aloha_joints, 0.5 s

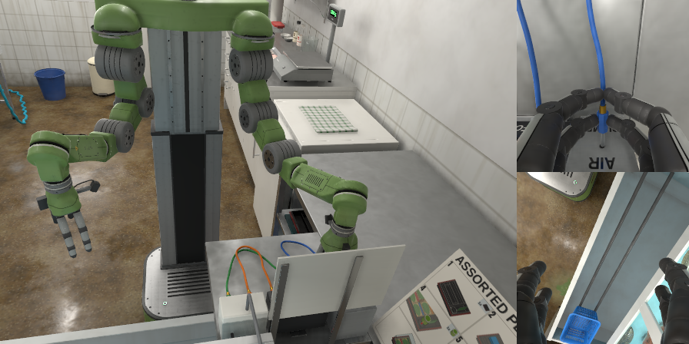R joints 20 -24 86 55 105 164 59, 443 -328 981, -1 0 -100, 90 44 0, 126, tips 18 -74 147, 18 74 147, -18 74 147, -18 -74 147. L joints 17 27 29 51 132 133 23, 606 356 911, 4 0 -100, 2 100 0, 0, tips 19 7 144, 18 -7 144, -18 -11 147, -18 12 146. Torso joints 735. Base. Camera 1242 -55 1694, -80 22 -55, 21 97 8
[0.300, 0.469, 0.512, 0.889, 2.305, 2.317, 0.402, 0.00, 0.019, 0.007, 0.144, 0.018, -0.007, 0.144, -0.018, -0.011, 0.147, -0.018, 0.012, 0.146, 0.348, -0.417, 1.509, 0.968, 1.839, 2.869, 1.031, 1.00, 0.018, -0.074, 0.147, 0.018, 0.074, 0.147, -0.018, 0.074, 0.147, -0.018, -0.074, 0.147, 0.735, 0.000, 0.000, 0.000]

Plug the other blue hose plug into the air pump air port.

[0.284, 0.628, 0.387, 0.789, 2.377, 2.203, 0.490, 0.00, 0.019, -0.024, 0.123, 0.018, 0.035, 0.109, -0.018, 0.037, 0.106, -0.018, -0.036, 0.108, 0.345, -0.404, 1.500, 0.961, 1.839, 2.868, 1.035, 1.00, 0.018, -0.074, 0.147, 0.018, 0.074, 0.147, -0.018, 0.074, 0.147, -0.018, -0.074, 0.147, 0.735, 0.000, 0.000, 0.001]
